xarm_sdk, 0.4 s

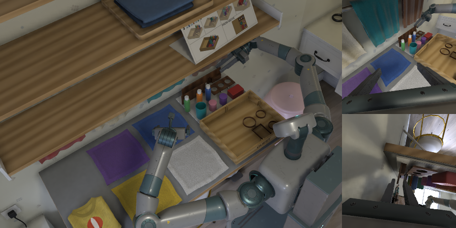R 758 -304 80, 18 92 -34, -98 16 -9, 28. L 532 243 230, 51 -50 -70, -70 -71 0, 128. Base. Camera -301 830 1588, 52 -36 -78, -65 -75 -8
right.set_servo_cartesian([757.9, -303.8, 79.7, -165.6, 69.5, -85.9])
right.set_gripper_position(186)
left.set_servo_cartesian([531.7, 243.3, 230.0, -179.9, -45.9, -44.5])
left.set_gripper_position(850)
base.move(0.0, 0.0, 0.0)

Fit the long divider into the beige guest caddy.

right.set_servo_cartesian([760.1, -292.7, 75.8, -165.8, 69.5, -85.5])
left.set_servo_cartesian([531.5, 243.0, 230.2, -179.9, -45.9, -44.4])
